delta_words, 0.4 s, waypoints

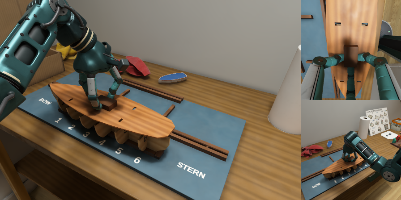R -126 330 478, 5 100 -3, -87 3 -49, 30, tips 0 -26 151, 22 13 151, -16 9 149. Camera 452, 2 56 82, 100 -3 0

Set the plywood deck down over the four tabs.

R right 1 down 2 ccw 1 close 15t500515494i484486491m509493495
